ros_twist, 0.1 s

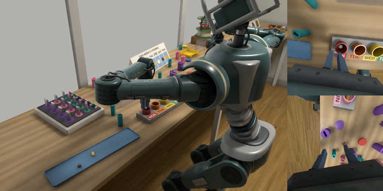R 301 -415 151, 0 0 -100, 94 34 0, 54. L 339 183 82, 0 0 -100, -17 -98 0, 15. Base. Camera -292 900 685, 58 -65 -50, -74 -67 0

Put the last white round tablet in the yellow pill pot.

right_twist: {linear: {x: 0.000, y: 0.000, z: 0.000}, angular: {x: 0.00, y: 0.00, z: 0.00}}
right_gripper: {position: 0.054}
left_twist: {linear: {x: -0.004, y: -0.231, z: -0.002}, angular: {x: 0.00, y: 0.00, z: 0.00}}
left_gripper: {position: 0.010}
cmd_vel: {linear: {x: 0.000, y: 0.000}, angular: {z: 0.00}}
